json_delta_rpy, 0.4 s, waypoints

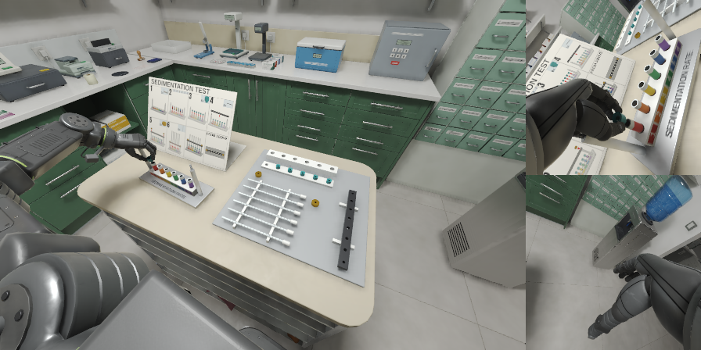R 416 -339 1116, 0 0 -100, 88 -48 0, 81, tips 13 -10 103, 18 89 104, 3 90 105, -11 90 102, -24 88 86. L 382 653 961, 24 4 -97, -80 57 -18, 10, tips 13 -28 104, 20 -51 105, 5 -50 104, -9 -36 47, -18 -35 43. Base. Head 29 45. Camera 123 41 1396, 62 35 -70, 49 -87 0

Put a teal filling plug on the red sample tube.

{"right": {"position": {"x": -0.2, "y": -0.8, "z": -0.2}, "rotation": {"roll": 0.5, "pitch": 0.1, "yaw": 0.0}, "middle": {"middle_x": -0.1, "middle_y": 0.0, "middle_z": 0.0}}, "left": {"position": {"x": 0.1, "y": 0.1, "z": -9.1}, "rotation": {"roll": 0.6, "pitch": -0.1, "yaw": 0.0}, "grip": 0.00, "thumb": {"thumb_x": 2.3, "thumb_y": -10.8, "thumb_z": -3.1}, "index": {"index_x": -1.8, "index_y": 7.1, "index_z": -1.9}, "middle": {"middle_x": 0.0, "middle_y": 2.3, "middle_z": -0.9}, "ring": {"ring_x": -0.2, "ring_y": -0.1, "ring_z": -0.3}, "little": {"little_x": 0.6, "little_y": 0.9, "little_z": 0.8}}, "base": {"forward": -0.1, "left": 0.0, "turn_left": 0.0}, "head": {"pan": -0.1, "tilt": 0.0}}
